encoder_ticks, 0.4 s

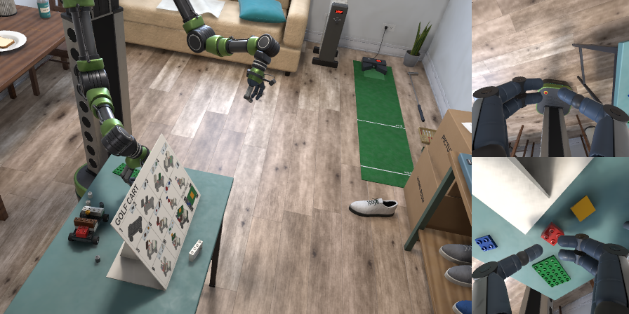R joints 30 16 78 40 -101 83, 523 -392 50, -1 0 -100, -30 -95 0, 20, tips 0 -19 130, 12 18 130, -12 18 131. L joints 0 33 78 41 -104 106, 655 151 207, 0 0 -100, 5 -100 0, 20, tips 0 19 129, 12 -18 131, -12 -18 131. Torso joints 659. Base. Camera 1359 -1169 1142, -38 67 -64, 82 56 10
2385,2229,2933,2500,903,2996,20,0,-19,130,12,18,130,-12,18,131,2050,2419,2936,2519,868,3250,20,0,19,129,12,-18,131,-12,-18,131,659,0,0,2048

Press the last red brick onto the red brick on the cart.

2385,2230,2918,2499,914,2989,20,0,-19,129,12,18,130,-12,18,131,2050,2419,2936,2519,868,3250,21,0,19,129,12,-18,131,-12,-18,131,659,0,0,2048
